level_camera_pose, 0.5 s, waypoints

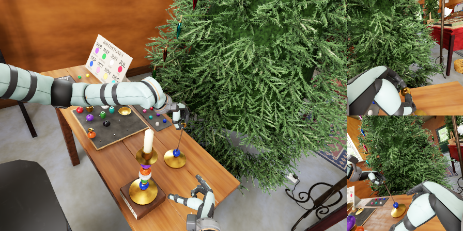R 105 478 281, -59 37 72, 77 0 64, 61, tips 13 -11 103, 13 89 104, 5 36 63. L 109 469 505, 44 86 -26, -50 0 -86, 7, tips 14 -25 90, 15 -52 92, 5 -36 57. Base. Camera 662, 10 64 76, 99 -15 0
R526620320441537572577500564061t500500500i500500500m500500500 L527617376544586474450500414007t500500500i500500500m500500500 B500500500

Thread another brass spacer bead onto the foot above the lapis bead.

R526620320441537571577500564060i501500500 L527619376545586474450500413004t501498499i500503499m500500499 B500499500
